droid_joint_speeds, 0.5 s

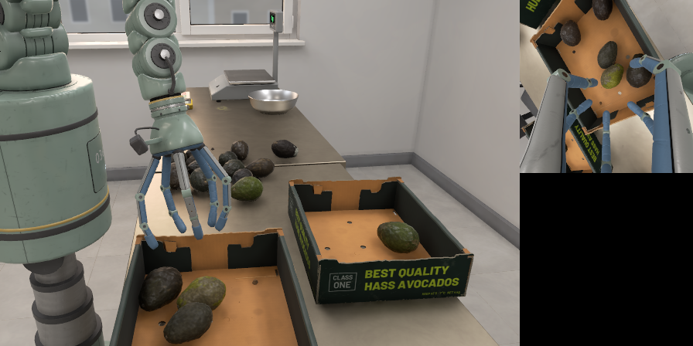R joints 39 12 -14 34 -40 -5 -68, 350 -299 149, 18 -29 -94, 2 96 -30, 71, tips 0 -37 191, 75 -24 192, 30 41 192, -22 30 192, -34 -11 192. Torso joints 257. Camera 349 -975 534, 14 91 -39, 99 -16 0

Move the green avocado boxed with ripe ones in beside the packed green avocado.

[0.13, 0.10, -0.28, -0.01, 0.34, -0.13, 0.11, 0.61, 0.000, 0.000, 0.000, 0.000, 0.000, 0.000, 0.000, 0.000, 0.000, 0.000, 0.000, 0.000, 0.006, 0.002, 0.000, 0.000]
